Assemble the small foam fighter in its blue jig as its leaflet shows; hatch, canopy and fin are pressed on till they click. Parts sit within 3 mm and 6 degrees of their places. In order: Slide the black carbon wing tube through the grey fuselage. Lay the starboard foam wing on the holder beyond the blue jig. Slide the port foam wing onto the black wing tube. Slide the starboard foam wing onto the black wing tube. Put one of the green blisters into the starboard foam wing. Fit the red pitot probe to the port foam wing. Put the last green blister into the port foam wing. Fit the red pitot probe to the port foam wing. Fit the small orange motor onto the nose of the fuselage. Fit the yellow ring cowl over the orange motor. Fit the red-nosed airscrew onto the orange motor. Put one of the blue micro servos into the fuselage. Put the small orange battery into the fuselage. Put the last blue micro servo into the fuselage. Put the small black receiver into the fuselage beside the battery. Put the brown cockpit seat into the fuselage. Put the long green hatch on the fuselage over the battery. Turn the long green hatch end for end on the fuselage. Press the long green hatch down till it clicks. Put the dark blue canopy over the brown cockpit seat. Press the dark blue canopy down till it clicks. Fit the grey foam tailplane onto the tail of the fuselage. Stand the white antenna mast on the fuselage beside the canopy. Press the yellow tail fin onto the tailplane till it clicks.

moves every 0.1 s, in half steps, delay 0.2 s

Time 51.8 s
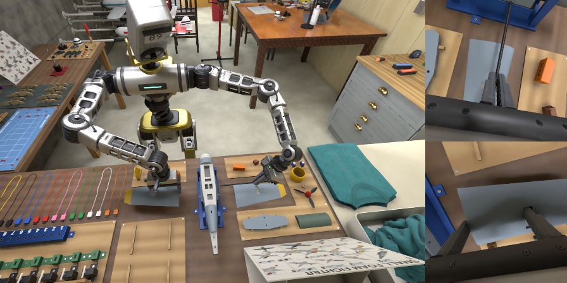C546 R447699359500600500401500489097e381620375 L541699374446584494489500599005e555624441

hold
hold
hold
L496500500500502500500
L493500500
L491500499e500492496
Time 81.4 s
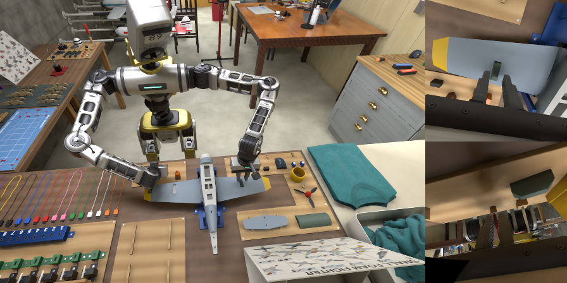C546 R429709402492564576401501489011e369645379 L527690371499600500401499489023e553620437

R498500499500500500497
hold
hold
R498482499 L482486515500504500500
R498464499499500502500 L464472530500508500500
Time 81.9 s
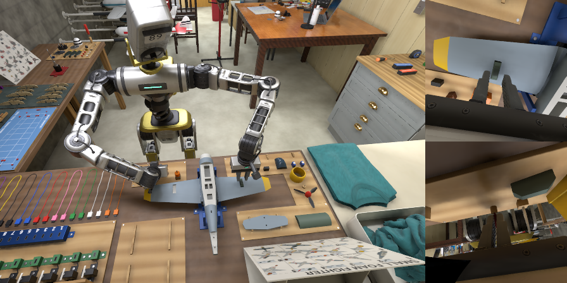C546 R429709402493564576401501490005e369645379 L527690371499600500401499489023e553620437

R498452499495500501505e490466489 L451458541501510498500
R500454496489500498500e485460489 L446454545501512498500e504482516
R501470491480500498500 L442452547500512500500
R502486489470500496500 L445452547500512500500
R501498487465500496500 L452460542502510501500
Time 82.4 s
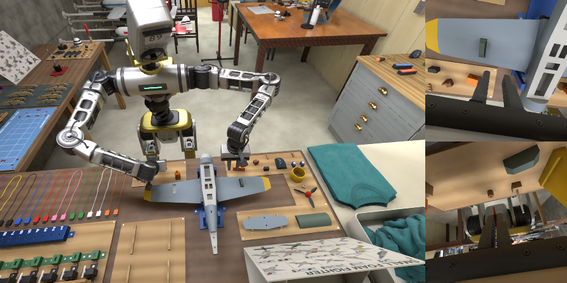C546 R429699401493571570401500490005e366637377 L514679382500600500400500499023e555616441

R502504485465500496500 L462470533502508501500
R502504485465500496500 L478484517
R502502485464500495500 L493494505500502500500
R501502482463500497500
R500502484463500497500e501466498
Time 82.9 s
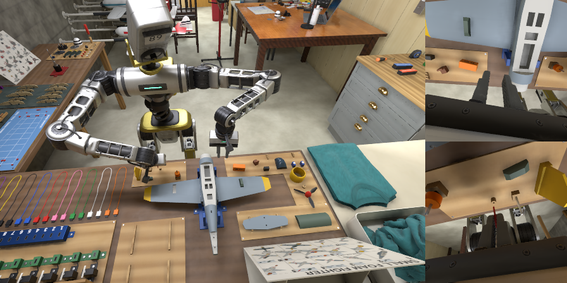C546 R429699397496590543401501489005e362628376 L506672389500600500400500505023e555614442

R502502485464500498500e504464498
R502502485465500496500
R500500484464500495500
R500498484464500495500
R500498484464500498500
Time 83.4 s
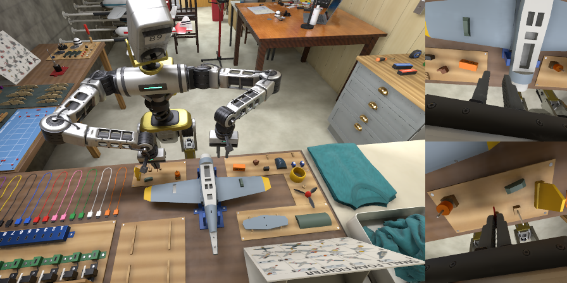C546 R429699393499599510401500489005e363620376 L506673389500600500400500505023e555614442

R501498482464500498500
R501498482463500497500
R500496484464500495500e522486499
R502496485465500496500e531488499
R502496485464500498500
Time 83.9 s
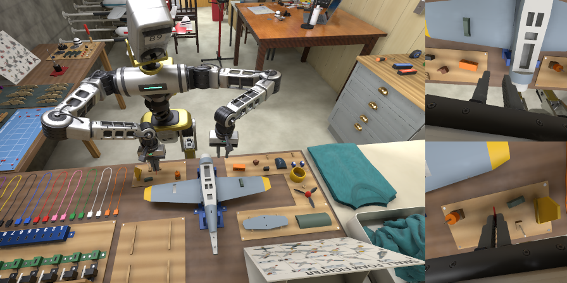C546 R429699388503597477401500490005e367616376 L506673389500600500400500505023e555614442

R502494485463500497500
R500494484464500495500
R501496482465500496500
R501500478467500497500
R505510468476500498500e523508500
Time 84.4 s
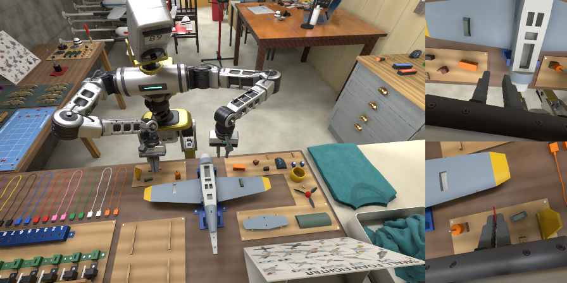C546 R430697384506584446401500490005e376616375 L506673389500600500400500505023e555614442

R503518463487500499500
R502514473
hold
hold
hold
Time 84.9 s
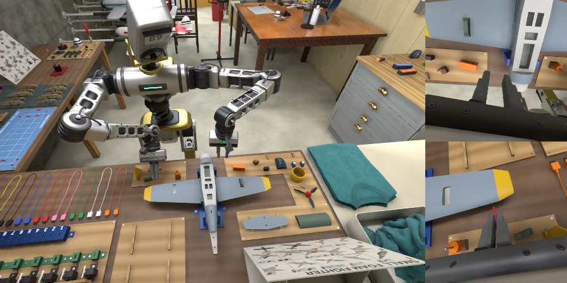C546 R430700377507577436401500489005e379618375 L506673389500600500400500505023e555614442

R520500502
R537500503498500499500
R538502499
R524502491
R511500493
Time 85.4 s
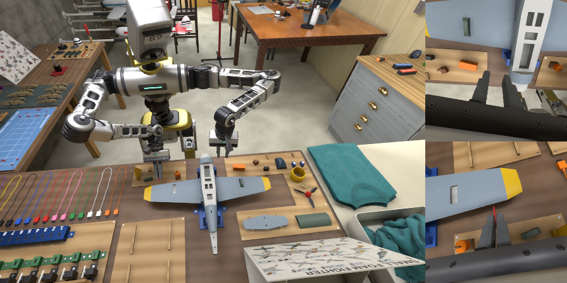C546 R436700377507576436401500490005e383620376 L506673389500600500400500505023e555614442

hold
hold
R501500498
R501500494
R501500491
R501500491e500492500
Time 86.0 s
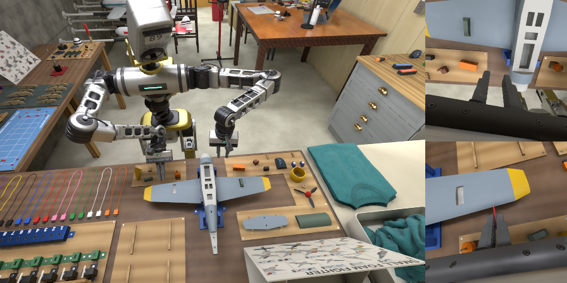C546 R438700376507576436401500489005e384620376 L506673389500600500400500505023e555614442

hold
R501500498
hold
hold
hold
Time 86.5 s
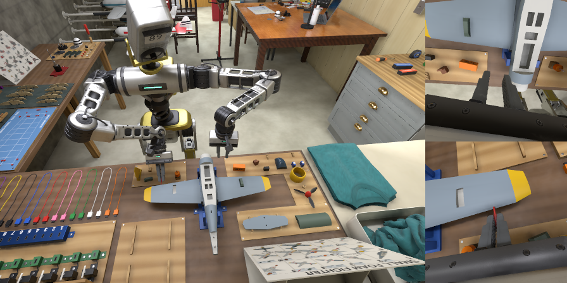C546 R438700375507576436401500489005e384619376 L506673389500600500400500505023e555614442

R499500497
R499500495
R501500491
R502500489
R502500489
R502500492
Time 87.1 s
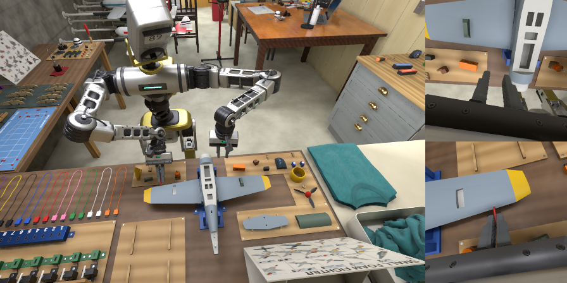C546 R438700373507576436401500490005e383619376 L506673389500600500400500505023e555614442

hold
hold
R500500500501500503513
hold
R500500500500500500500
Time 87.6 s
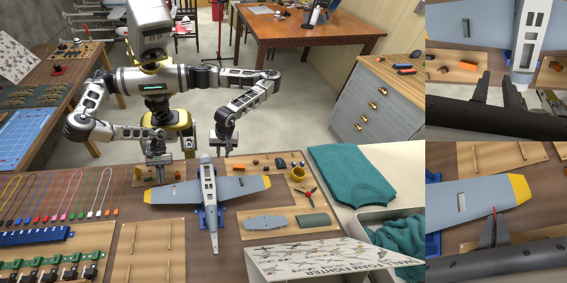C546 R438700372507576436401500490005e383619376 L506673389500600500400500505023e555614442

hold
hold
hold
hold
R497490517
